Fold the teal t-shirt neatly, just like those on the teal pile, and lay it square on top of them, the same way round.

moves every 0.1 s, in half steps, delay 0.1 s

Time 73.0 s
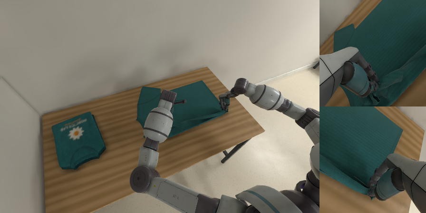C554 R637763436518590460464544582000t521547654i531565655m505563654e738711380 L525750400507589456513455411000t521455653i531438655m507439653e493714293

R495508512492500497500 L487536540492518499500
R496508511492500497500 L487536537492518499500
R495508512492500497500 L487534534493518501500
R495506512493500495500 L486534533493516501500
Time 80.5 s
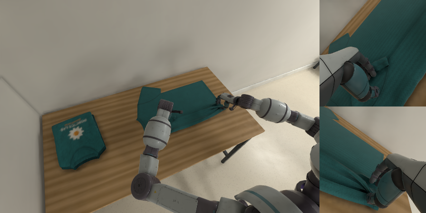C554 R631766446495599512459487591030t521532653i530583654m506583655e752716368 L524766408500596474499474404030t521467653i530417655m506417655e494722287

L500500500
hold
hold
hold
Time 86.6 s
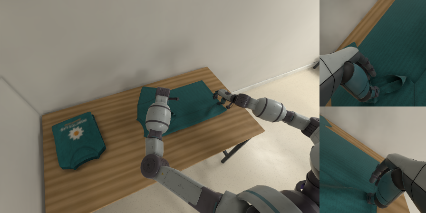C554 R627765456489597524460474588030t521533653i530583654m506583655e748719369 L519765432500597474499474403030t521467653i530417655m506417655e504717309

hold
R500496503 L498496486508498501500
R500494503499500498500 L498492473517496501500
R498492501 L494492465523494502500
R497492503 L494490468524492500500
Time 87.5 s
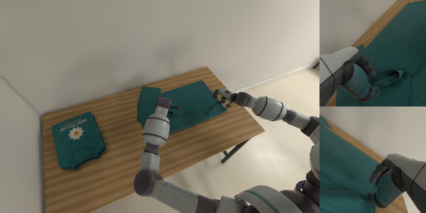C554 R627763458490597523460475588030t521533653i530583654m506583655e747718370 L518762424500600496505496400030t521467653i530417655m506417655e497723290

R498492504499500498500 L494502481520494502500
R498492504 L495506485517494501500
R498496504 L497516487517492501500
R498496504497502500500 L497518490517492501500
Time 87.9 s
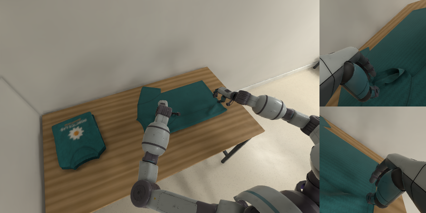C554 R626761458490597522460476589030t521533653i530583654m506583655e746717371 L517762421498599511510511401030t521467653i530417655m506417655e494726279

R498494504 L498516491515494503500
R498492504499500498500 L498512494515494503500
R498494504499500498500 L497510500
R500494506497500500500 L495506510
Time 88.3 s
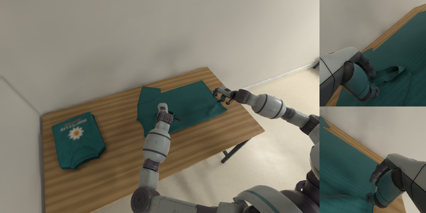C554 R626760459491597520460478589030t521533653i530583654m506583655e745717372 L516765420496597522515522404030t521467653i530417655m506417655e495731272

R498494507497500500500 L491502523
R498494507 L488502532
R497494505499500498500 L487502534
R498494504497500497500 L487500534
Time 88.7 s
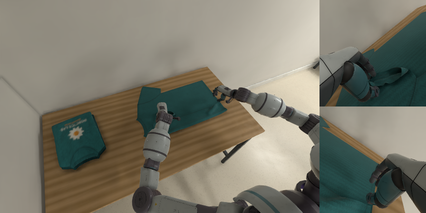C554 R626759460491598519460479589030t521533653i530583654m506583655e744716373 L515766424496597523515523404030t521467653i530417655m506417655e496731274

R498494504 L489500533
R498494504497500500500 L488500532
R500494506497500500500 L489500533
R500494506 L489500533
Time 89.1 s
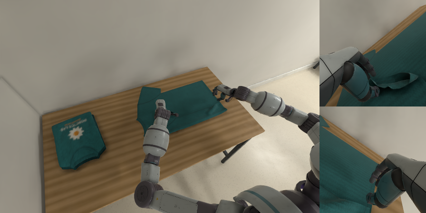C554 R625758461492598517460481590030t521533653i530583654m506583655e743715374 L512766431496597523515523404030t521467653i530417655m506417655e498731281

R497494505499500498500 L490500532
R497494505497500500500 L491500529e504492523
R497494505497500500500 L491500523
R498496504497500500500 L491498523
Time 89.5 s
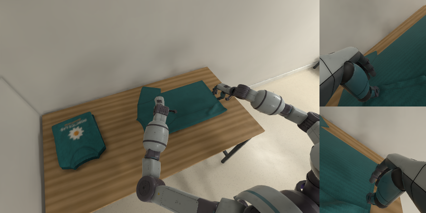C554 R625757462493599516460483590030t521533653i530583654m506583655e742714376 L510766437496597523515523404030t521467653i530417655m506417655e500730286

R498494504499500498500 L493498522
R498494507499500498500 L493500522
R497494505497500497500 L493498519
R497494505 L493496516
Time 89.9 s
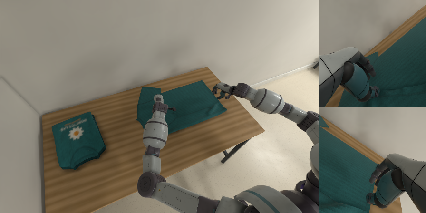C554 R624756463494599514460484590030t521533653i530583654m506583655e741714377 L509766442496597523515523404030t521467653i530417655m506417655e501729291

L495498510
R501500502498500501500
hold
hold
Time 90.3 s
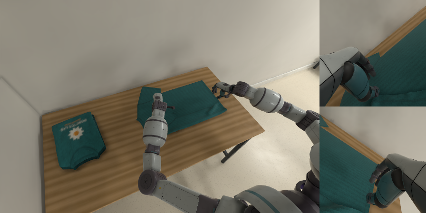C554 R624755464494599513460486590030t521533653i530583654m506583655e740713377 L508766444496597523515523404030t521467653i530417655m506417655e502728293

R503500503t500498500i500502500m500502500 L501492502500504500500t500502500i500499500m500499500
R505498509499500498500 L501484502497506500500
R511496517496502498500t500499500 L504472505494510500500
R515494521495504497500 L509468511492512499500m500499500
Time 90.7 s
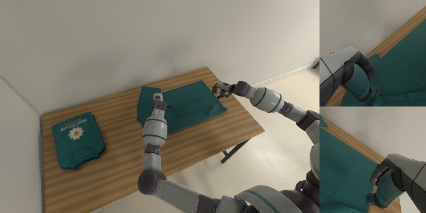C554 R625755465494599512460486591033t521531653i530584654m506585655e740713378 L508764444497597523513523404032t521468653i530416655m506416655e501727293

R518494524495504497500 L513466515490514501500
R518494524495502497500e498482510 L518468518489516499500
R518496524496502498500 L521470522489516499500
R518494524494504500500 L524474525490514498500
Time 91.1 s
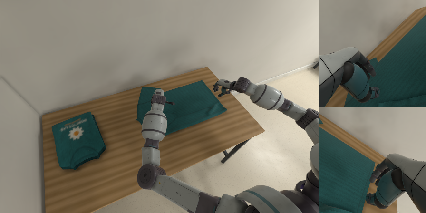C554 R628754468496600509462490592033t521531653i530585654m506585655e739711379 L510759446498598518505518402033t521469653i530416655m506415655e501722299

R518494524493504498500 L525478526492514499500
R517492523495502497500 L525480526492514499500
R513496518497502497500 L520486520492512499500
R510498512497502500500 L515490514494508500500
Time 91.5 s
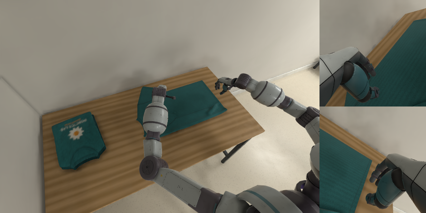C554 R632753474498600505463495593033t521531653i530585654m506585655e738708381 L516753452500599510493510401033t521469653i530416655m506415655e504717308

L508496506497504500500
L503496503
R500500500
hold
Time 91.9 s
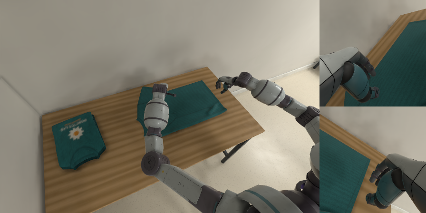C554 R633752475498600503464496593033t521531653i530585654m506585655e738708381 L518752453501600507489508401033t521469653i530416655m506415655e505715312

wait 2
B504501501
B515502504
B531505508
R495506507499500498500 B546508512
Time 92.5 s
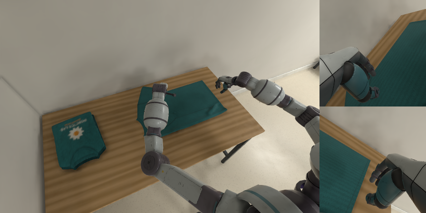C554 R632752476498600504464496593033t521531653i530585654m506585655e736708383 L516751454501600508490508401033t521469653i530416655m506415655e504715313

B555509514
B555509514
B549508512
B536506509
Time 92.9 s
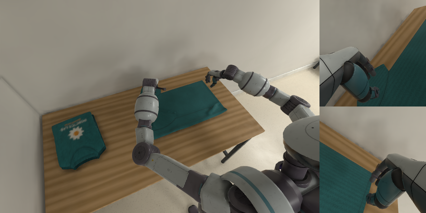C554 R612753495499600503460497592033t521531653i530585654m506585655e721708405 L498753468501600507494507400033t521469653i530416655m506415655e491715325

B519503505
hold
R505494493
hold
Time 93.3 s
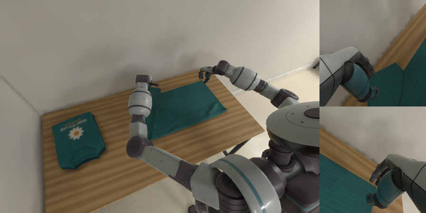C554 R603753503499600503459497591033t521531653i530585654m506585655e712708415 L489753475501600507495507400033t521469653i530416655m506415655e485715332

hold
hold
hold
hold
